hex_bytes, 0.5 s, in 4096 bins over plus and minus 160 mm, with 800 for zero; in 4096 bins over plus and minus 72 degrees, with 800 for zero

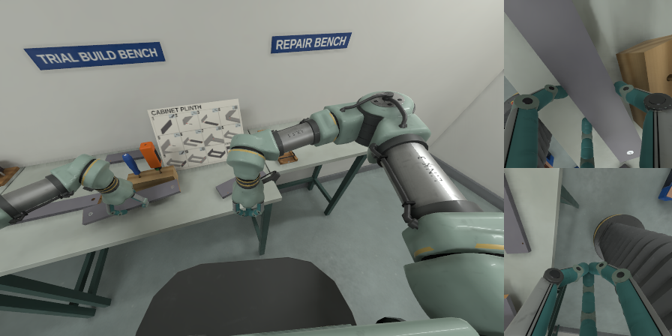R -10 472 274, 0 100 0, 1 0 -100, 0, tips 0 -7 146, 7 5 147, -6 5 147. L -461 564 362, -8 98 20, -42 -22 88, 71, tips 0 51 147, 34 -21 146, -33 -21 146. Base. Camera 622, 0 71 70, 100 0 0

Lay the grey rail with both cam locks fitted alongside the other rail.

7FE8057FE800800800FFF800800800800800800800800800EB48958897477E48549EC8008008008108068087F98127FF800800800
